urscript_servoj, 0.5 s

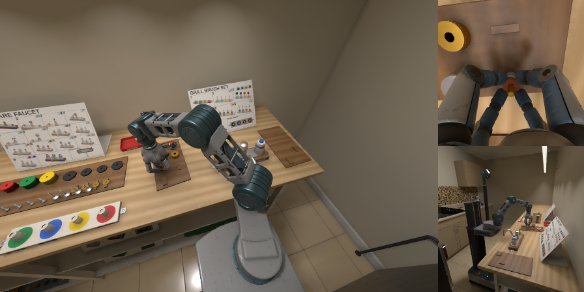R joints 12 -61 36 82 0 62 -87, 524 303 50, 0 0 -100, -72 70 0, 25, tips 0 -22 157, 23 0 157, 0 22 157, -21 0 157. Torso joints 571. Base. Head -16 47. Camera 17 141 683, 65 -19 -73, -28 -96 0
servoj([0.2176, -1.0614, 0.6317, 1.4233, 0.0000, 1.0872, -1.5264])
rq_move(216)
set_thumb([0.000, -0.022, 0.157])
set_index([0.023, 0.000, 0.157])
set_middle([0.000, 0.022, 0.157])
set_ring([-0.021, 0.000, 0.157])
set_torso([0.571])
set_base([0.000, 0.000, 0.0000])
set_head([-0.2792, 0.8215])

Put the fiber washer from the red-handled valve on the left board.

servoj([0.2204, -1.0646, 0.6569, 1.4374, -0.0002, 1.0474, -1.5217])
rq_move(239)
set_thumb([0.000, -0.020, 0.156])
set_index([0.018, -0.001, 0.156])
set_middle([0.000, 0.019, 0.156])
set_ring([-0.016, -0.001, 0.155])
set_head([-0.2772, 0.8204])
